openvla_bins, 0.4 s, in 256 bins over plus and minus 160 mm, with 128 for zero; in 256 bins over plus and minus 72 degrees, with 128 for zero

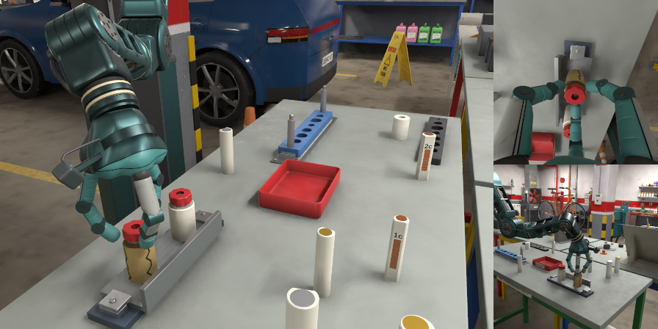R -146 83 532, 1 91 42, -65 -31 69, 41, tips 0 -29 152, 24 14 153, -25 15 152. Base. Camera 1246, -2 -91 -42

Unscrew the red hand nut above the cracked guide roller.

128 128 128 129 162 143 51 128 131 128 126 127 128 131 127 128 128 128 128
